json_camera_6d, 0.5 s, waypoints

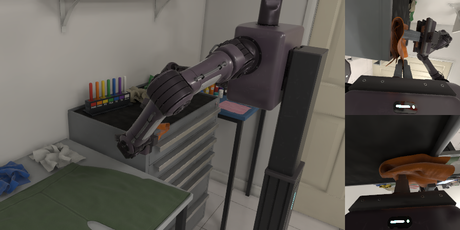R -115 53 1311, -41 88 -24, 84 26 -48, 0. L -62 69 1248, 40 -18 90, 14 -96 -25, 3. Base. Camera 1545, 7 -92 -39
{"right": {"position": [-0.115, 0.053, 1.311], "rotation": [0.355, 0.400, 0.845, 0.838, 0.264, -0.478], "gripper": 0.000}, "left": {"position": [-0.062, 0.069, 1.248], "rotation": [-0.905, -0.225, 0.360, 0.138, -0.958, -0.253], "gripper": 0.003}, "base": [0.000, 0.000, 0.000]}

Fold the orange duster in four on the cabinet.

{"right": {"position": [-0.111, 0.054, 1.309], "rotation": [0.355, 0.400, 0.845, 0.839, 0.263, -0.477], "gripper": 0.000}, "left": {"position": [-0.059, 0.071, 1.246], "rotation": [-0.902, -0.227, 0.368, 0.137, -0.957, -0.254], "gripper": 0.000}, "base": [0.000, 0.000, 0.000]}
